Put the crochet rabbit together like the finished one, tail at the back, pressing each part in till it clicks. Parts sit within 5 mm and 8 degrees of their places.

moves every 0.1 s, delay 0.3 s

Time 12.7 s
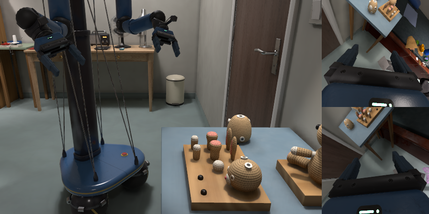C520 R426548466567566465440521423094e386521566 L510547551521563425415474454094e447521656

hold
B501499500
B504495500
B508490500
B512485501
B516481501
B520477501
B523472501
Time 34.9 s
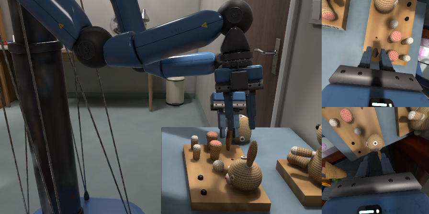C520 R543564382516597484594480472033e455529406 L551590420499585447400500501026e483544492

R479520523524522487500
R478521522525522488500
R476523523525522489500
R475523523523519491500
R478519520517513494500
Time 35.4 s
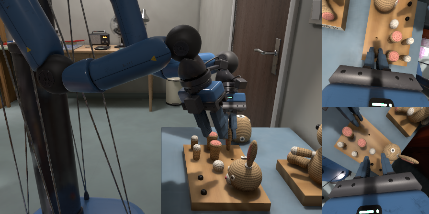C520 R532575395542590512564480426033e429543409 L551590419500585447400500501012e483544492

R484513515510507497500
R492507508
L500500500
R500500500500500500500
R500500499
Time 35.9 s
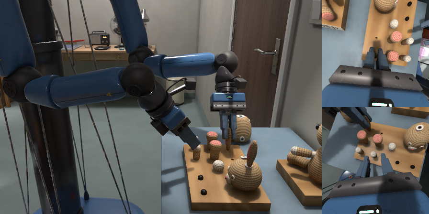C520 R521585405558577526541500409033e411548414 L551590419500585447400500501012e483544492

L500497500
L500488500
L500479497499500500500
L499472485495500500500
L498468470490501500500
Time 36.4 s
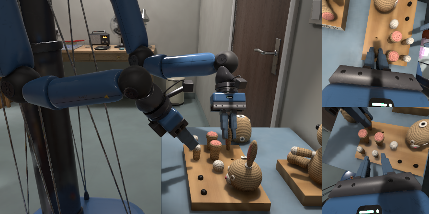C520 R521585405558577526541500409033e411548414 L551589419500585447400500501012e483544492

L497470455485501500500
L497475448484501500500
L498481457488501500500
L499487472493500500500
L499493486
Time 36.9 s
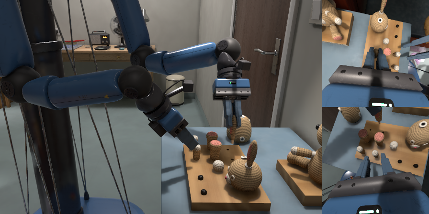C520 R521585405558577526541500409033e411548414 L550574404499575434400500501012e486543488

hold
L500500500
hold
hold
L500497493
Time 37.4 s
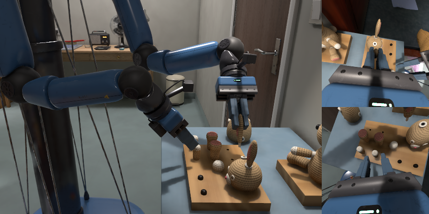C520 R521585405558577526541500409033e411548414 L549569393499569427400500502012e488541485

L500494485
L500494480
L500496479500500501500
L501501485
L500505493
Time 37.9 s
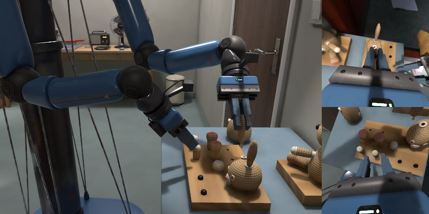C520 R521585405558577526541500409033e411548414 L549567388499569427400500502012e490540481

L500504499
hold
hold
hold
hold
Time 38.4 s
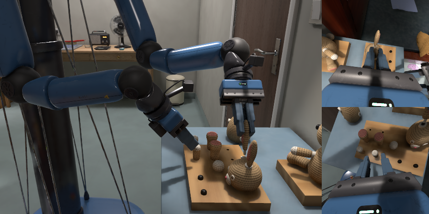C520 R521585405558577526541500409033e411548414 L549568384498569427400499502012e491539479

L500501499
L499502498
L499503498
L500505499
L500505499
L500505499
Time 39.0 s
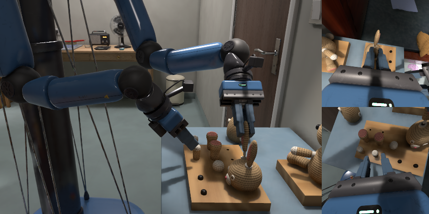C520 R521585405558577526541500409033e411548414 L549569383498569427400499502012e491538479

L500505498
L500504498
L500504498
L500505498
L500507498
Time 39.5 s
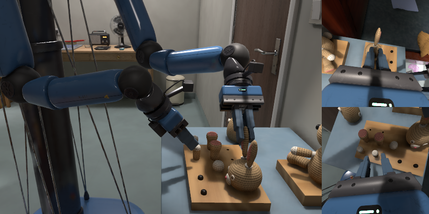C520 R521585405558577526541500409033e411548414 L549572382498569427400499502012e491538478

L500510497
R501501499 L500512496500499500500
L500514495
L500515495501500500500
L501502499501500500500
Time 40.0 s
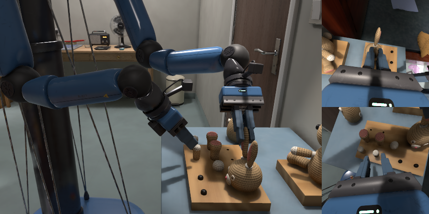C520 R520585406558577526541500409033e411548414 L549572382499568426400500501012e491538478

hold
L501502498
hold
hold
hold
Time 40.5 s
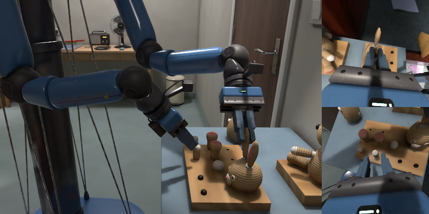C520 R521585405558577526541500409033e411548414 L550572381499568427400499501012e491538478

R501500499500501500500 L499503499500500500512
R501500500500506500500 L499503500
R500500501500510500500 L499502501
R500500501500507500500 L499495509
L500484519502500500540
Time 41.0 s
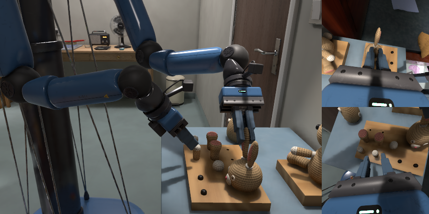C520 R521585405559577524537500407033e410548414 L549572382499568427400500501012e491538478

L504481533507500498540
L507486544513499495540
L512500552523498491540
L516514556532496489527
L519522558536494489500
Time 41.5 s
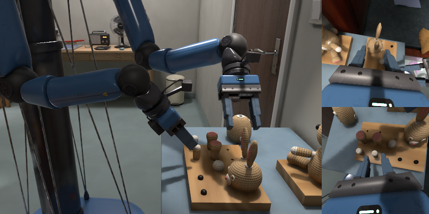C520 R521585405560577520531500405033e409548415 L551566395502575434400504500067e489541483

L520525558537492489500
L521526559536491489500
L520525558532490490500
L515520547522493493500
L510513532512496496500
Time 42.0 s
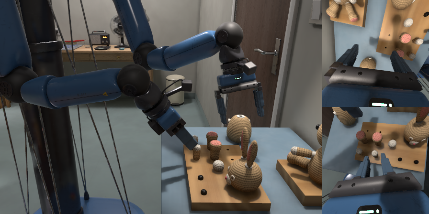C520 R521585405560577520531500405033e409548415 L561577427525597493403525498094e488541482

L505506517
L502502506502500500500
L501500501501500500500
hold
hold
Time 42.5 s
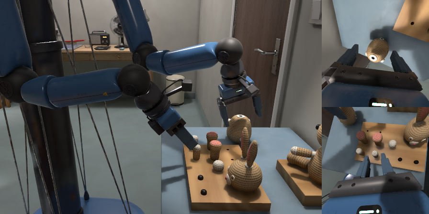C520 R521585405560577520532500405033e409548415 L566584442531594516405532497094e488541484

hold
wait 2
L500506502503500505500
L500511505506500511500
R500500500 L501512506509500515500
L500513505510500516500
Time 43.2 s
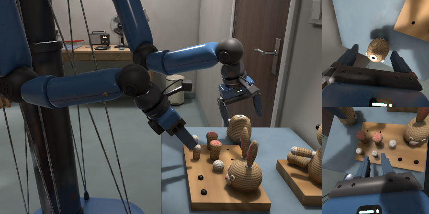C520 R521585405560577520532500405033e409548415 L566585442528594518404529498094e489540482

L499514505509500515500
L499516507507500513500
L499518508504500507500
L499519508501500502500
L500516507
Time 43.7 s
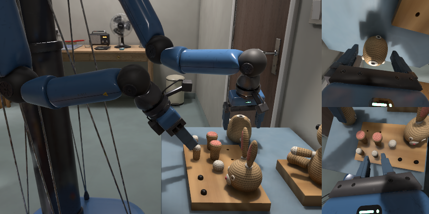C520 R521585405560577520531500405033e409548415 L566593445502594534400502500094e502532474

L500511504499500500460
L500506502500500500460
L500502500500500500460
hold
L500499500500500500460
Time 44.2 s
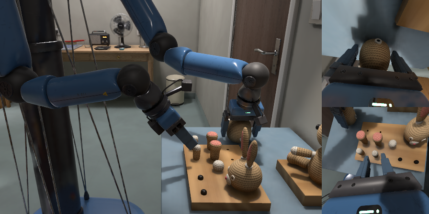C520 R521585405560577520532500405033e409548415 L566601449500594535400500500094e503531475

L500499501500500500490
L500499500500500500490
L500499500500500499490
hold
L499499500500500500500
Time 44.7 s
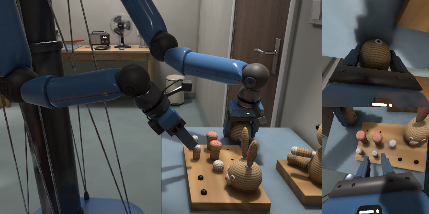C520 R521585405560577520532500405033e409548415 L566601449500594534400500500079e503531475

hold
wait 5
L500499501
hold
L500499500
hold
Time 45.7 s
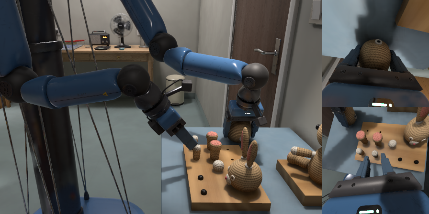C520 R521585405560577520532500405033e409548415 L566600449500594534400500500079e503532475

L500498500
L500490500
R499499501500501500500 L500484500500498500500
L500487501499489500500
L501495501499479500500
L502501501500472500500
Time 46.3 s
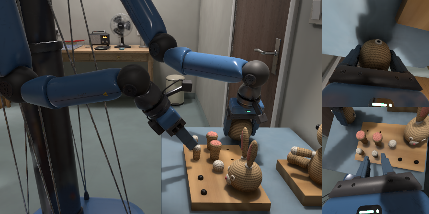C520 R521585405560577520531500405033e409548415 L566597448500594534400500499079e503532475

L503504501500469500500
L502507501500475500500
L501509500501484500500
L500509501501492500500
L500508500
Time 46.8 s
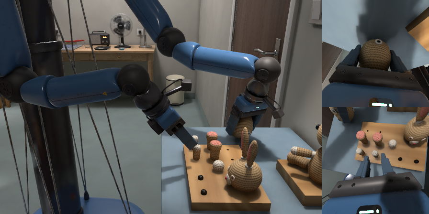C520 R521585406560577520531500405033e408548415 L567598449484594530412500453079e511526474

hold
L500502499
L499502500500500500500
hold
R501501500
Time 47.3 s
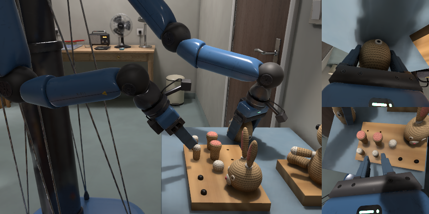C520 R520585406560577520531500405033e408548415 L568601449482594529415500447079e514523473

R505506502
R510512503500499500500
R512515504
R511514504
R508511503
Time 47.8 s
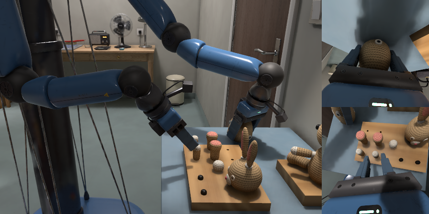C520 R523588406560577520531500405033e410548415 L568601449482594529416500446079e513523473

R506507501
hold
hold
R500500500500500500467
hold
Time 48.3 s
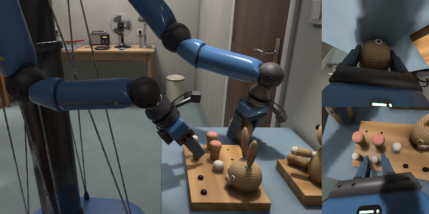C520 R527593408560577520531500405033e414547414 L568601449481594529416500447079e514523473

hold
hold
hold
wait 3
R500490500
R500480501498499500500
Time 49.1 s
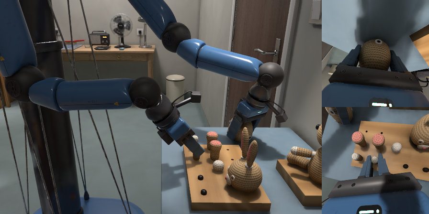C520 R527593408560577520531500405019e414547414 L568601449481594529416500447079e514523473

R502475504492493499500
R504475507485486497500
R505479510479480496500
R506484512475476496500
R506488513474474496500
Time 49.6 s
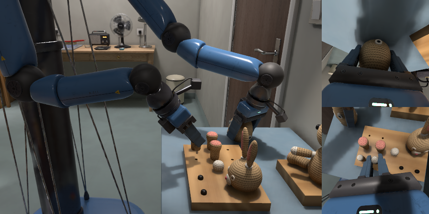C520 R528583409560578517541488410019e415547414 L568601449482594529416500446079e513523473

R506491513474474497500
R506493513474474497500
R506495513475474496500
R507497513475474496500
R507498513474474497500
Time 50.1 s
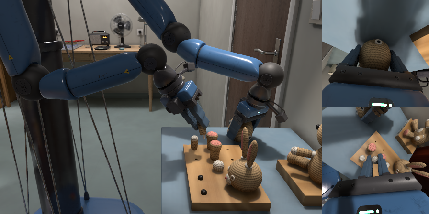C520 R531577417560580506573449455019e418547417 L568601449481594529416500446079e514523473

R507498514474474498500
R507499514474474498500
R507501514474474497500
R507502515474475497500
R507503515474475498500
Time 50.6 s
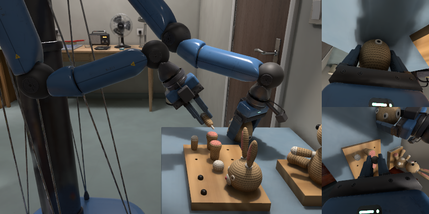C520 R535575424563578498576439524019e420546419 L568601449481594529416500446079e513523473

R507504515473475498500
R507505516473475498500
R508506517473475498500
R508506518473475498500
R509507519473475498500
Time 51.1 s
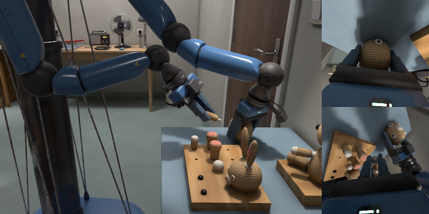C520 R538577433569572491547465581019e420546422 L568601449481594529416500446079e513523473

R510508521473476498500
R510508522474478498500
R508507521480483499500
R507505518487489499500
R505502511493495499500
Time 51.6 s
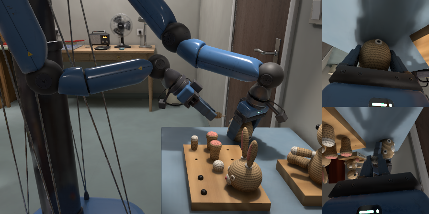C520 R544582444576564489503513599019e423545425 L568601449481594529416500446079e513523473

R502501504498498500500
hold
hold
hold
R499511497 L500503500
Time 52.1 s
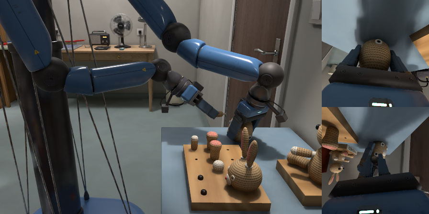C520 R546583449578562489493526596019e425544427 L568601449481594529416500446079e514523473

R500520496500501500500 L500504500
R504519496
R509511498
R507506499
hold
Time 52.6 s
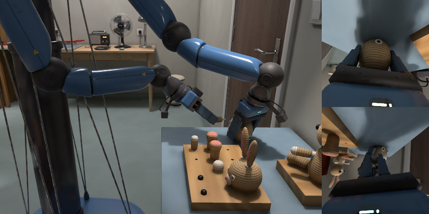C520 R546589448578561489494526596019e426544427 L568601449481594529415500447079e514523473

hold
hold
R501500500
hold
R502500500
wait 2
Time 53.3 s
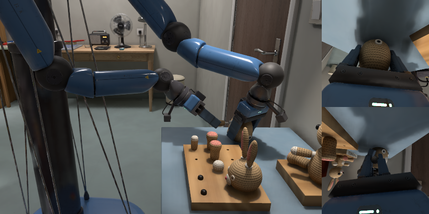C520 R548591448578561489494526596019e428543427 L568601449481594529415500447079e514523473

R501501500
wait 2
R501500500
R503500500
R505500500
R505500500
R505500500
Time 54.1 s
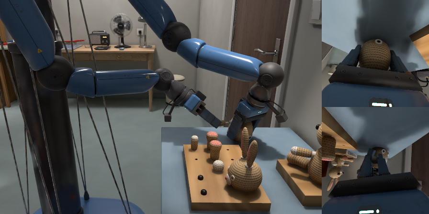C520 R549591448578561489494526596019e428543428 L568601449481594529415500447079e514523473

R506501500
R507500501500500500500
R507500501
R506500501
R506500501
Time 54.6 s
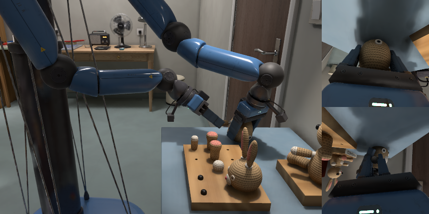C520 R551591448578562488494526596019e431542428 L568601449481594529415500447079e514523473

R508500501
R509500501 L498504500
R511500501
R512500501
R512500501
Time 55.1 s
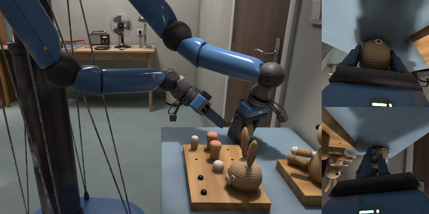C520 R553591448578562488494526596019e433541429 L568601449482594529415500447079e515522473

R500500501 L500500500500500500500
L499500500
hold
R499500500
hold
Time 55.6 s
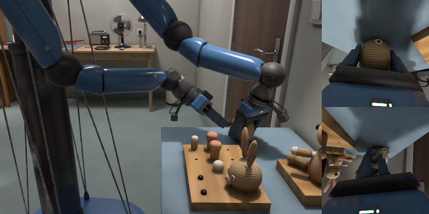C520 R554591448578562488494526596019e433541429 L569601449482594529415500447079e515522473

hold
R500500501500500500512
hold
hold
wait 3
R495496500
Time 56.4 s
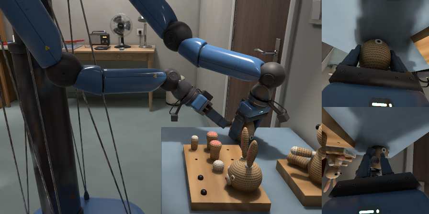C520 R554591448578562488494526596031e433541429 L569601449482594529415500447079e515522473

R486489502
R478483500503502500503
R471480495508506501500
R471481488515512502500 L499496500500501501500
R475485481522519502500 L499488500499502501500
R478489477526523503500 L499485499497510503500
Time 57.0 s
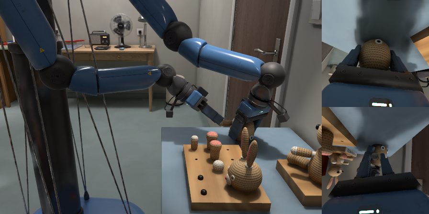C520 R546585448577562489496522597031e424544427 L569601449482594529415500447079e515522473

R481492478527524503500 L497490499493521507500
R484494479527524503500 L496495498490529509500
R485495481527524504500 L496498498489533509500
R487497483526524504500 L496498498488534509500
R488498484526524503500 L496498498488534509500
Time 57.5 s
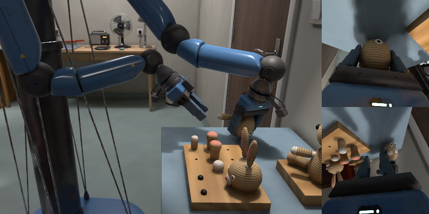C520 R534578438570571491533479592034e415547422 L568596449481595526406490468079e512526475

R489499486526524503500 L495499498488535508500
R490499487525524504500 L496499498488535507500
R492500488525525505500 L496499498488535507500
R493501489526525504500 L495499498488535506500
R494502490526525504500 L495499498487535505500
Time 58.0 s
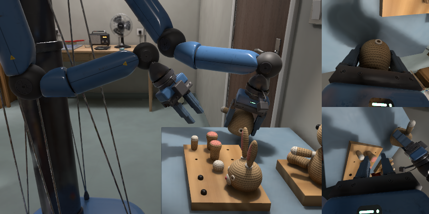C520 R527577429562578498570446547034e412547419 L566595448480596517410475536079e509529478

R494504492525524505500 L496500498487535504500
R495504493525524506500 L496500498488535504500
R496505494525525506500 L496499498488535503500
R497506495526524506500 L496499498487535502500
R498507496526524506500 L495500499487535502500
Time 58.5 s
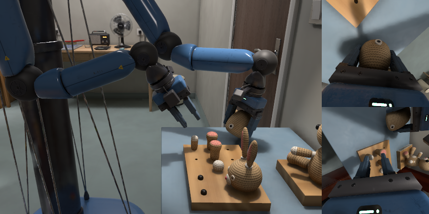C520 R523578424557582510582446482034e412548417 L563595446478597508456483588079e506532481

R499508496525524507500 L495500498487535501500
R499509497525523508500 L496500498487535500500
R499508496522519506500 L496500498487535499500
R497506494516514505500 L496500498487536499500
R496504495509508503500 L496500498487536498500
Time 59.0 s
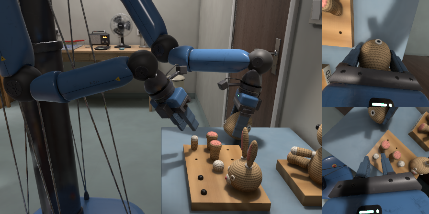C520 R522582421554580525565479426034e412548416 L561595445477597499522507597079e503534484

R498502498503503501500 L496500498487535497500
L495500498487535496500
R500499500500500500500 L495500498487535496500
L496501498487535495500
L496501498487535495500
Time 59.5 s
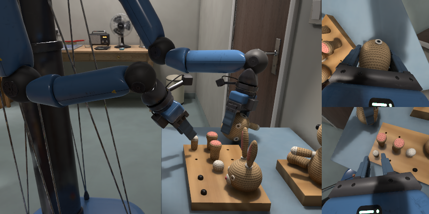C520 R521585419555578532550500414034e411548415 L559596444477597490578525557079e500537486

R500500500 L496500498487534494500
L496501498487534493500
L496502499487534492500
L496502498487534492500
L496504498488531493500
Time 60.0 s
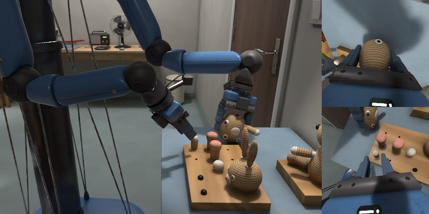C520 R521585419555578532550500414034e411548415 L556597443477595481597521490079e497539489

L497508498491524494500
L498510499495514496500
L499510500498506498500
L499507501
hold
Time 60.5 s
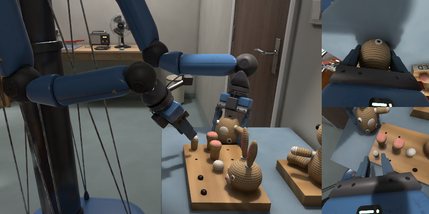C520 R521585419555578532550500414034e411548415 L555600442477594474578502438079e496540490

hold
hold
hold
R506506502
R511513504
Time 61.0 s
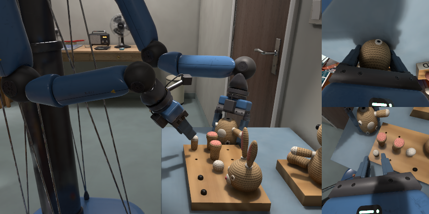C520 R521585419555577532550500414034e411548415 L555601442478594474576500435079e495540491

R513516505
R512515505
R509511505
R506508504
hold
